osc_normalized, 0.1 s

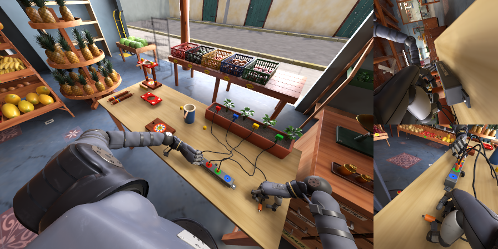R 415 -148 821, -43 -2 -90, -5 100 0, 16, tips 17 25 106, 17 69 108, 7 44 74, -10 40 66, -21 40 59. L 444 183 852, 70 -55 -45, 57 81 -11, 2, tips 16 -35 106, 20 -58 108, 7 -45 63, -10 -43 56, -22 -42 51. Base. Camera 113 47 1477, 55 41 -72, 60 -80 0

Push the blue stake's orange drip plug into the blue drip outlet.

[-0.009, -0.001, -0.031, 0.000, 0.000, 0.000, 0.66, 0.000, 0.000, 0.000, 0.000, 0.000, 0.000, 0.000, 0.000, 0.000, 0.000, 0.000, 0.000, 0.000, 0.000, 0.000, -0.001, -0.001, 0.012, 0.023, -0.032, -0.001, 1.00, -0.006, 0.009, 0.002, -0.006, -0.006, 0.007, 0.000, 0.000, 0.000, 0.000, 0.000, 0.000, 0.000, 0.000, 0.000, 0.000, 0.000, 0.000]
